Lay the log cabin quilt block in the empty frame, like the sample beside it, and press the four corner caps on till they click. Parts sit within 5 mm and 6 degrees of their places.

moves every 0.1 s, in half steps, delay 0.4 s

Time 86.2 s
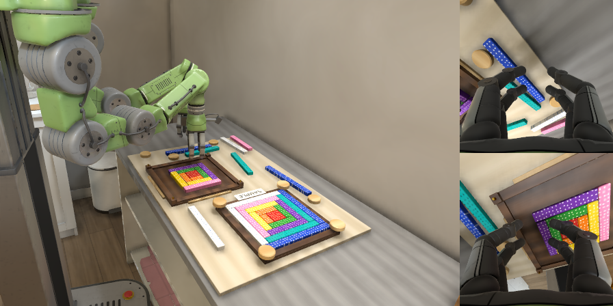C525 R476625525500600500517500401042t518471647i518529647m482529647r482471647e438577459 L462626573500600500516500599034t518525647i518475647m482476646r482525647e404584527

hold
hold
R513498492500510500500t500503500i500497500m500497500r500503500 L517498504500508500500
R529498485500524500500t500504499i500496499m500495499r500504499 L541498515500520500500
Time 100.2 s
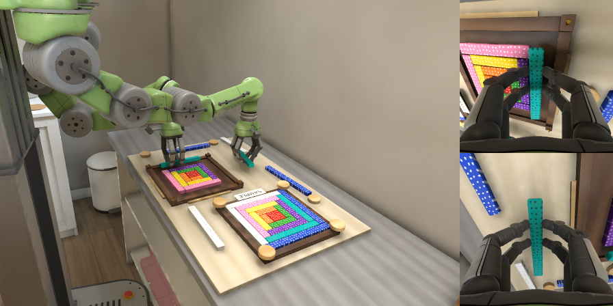C525 R521631530500600500407500464016t518484646i518516646m482517646r482484646e467567473 L457632519512597479451524584016t518515646i518483646m482483646r482516646e378595512

L503508492t500501500i500499500m500499500r500501500
Lt500502500i500499500m500498500r500502500
Lt500502500i500498500m500498500r500502500
L497488498t500506500i500495500m500493501r500506500
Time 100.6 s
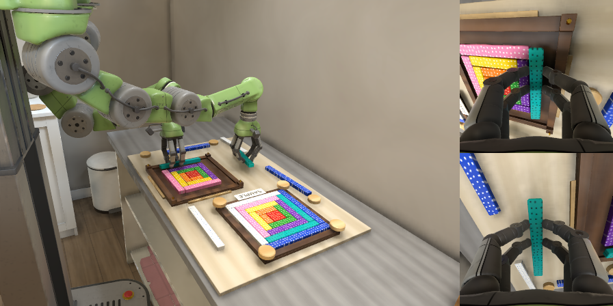C525 R521631530500600500407500464016t518484646i518516646m482517646r482484646e467567473 L457634519511597478452525584018t518516646i518482646m482483646r482516647e379595512

L501476498500502500500t500506500i500494500m500491500r500506500
L516468505503510499500t500505500i500496500m500495500
L537470517507520497500
L572480533511538495500
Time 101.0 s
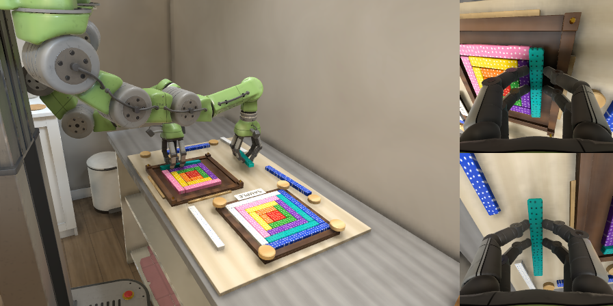C525 R521630530500600500407500464016t518484646i518516646m482517646r482484646e467567473 L457635518511597477452525584022t518518647i518481647m482481646r482519647e379596512

L598492551514554493500
L604496575517566492500
L592498597517570492500
L578496614516572494500
